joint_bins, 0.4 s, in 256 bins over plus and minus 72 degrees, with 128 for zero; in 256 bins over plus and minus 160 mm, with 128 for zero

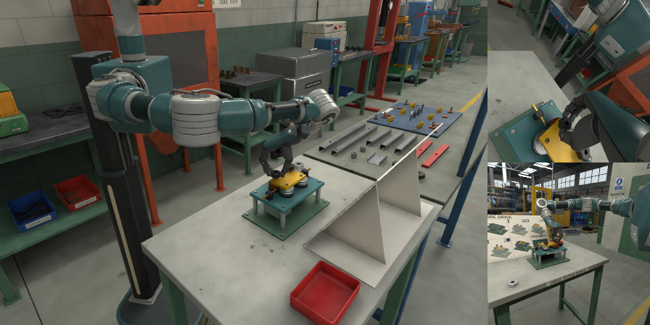R joints 93 31 -98 74 125 -106 -124, 506 -114 144, 0 2 -100, -98 18 1, 20, tips 16 29 124, 24 65 125, 6 64 125, -10 43 56, -22 42 51. Torso joints 717. Base. Camera 584 -860 566, -20 86 -46, 98 21 -3

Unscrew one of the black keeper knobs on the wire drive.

143 115 105 139 112 123 64 14 128 128 128 128 128 128 128 128 128 128 128 128 128 128 128 129 128 128 128
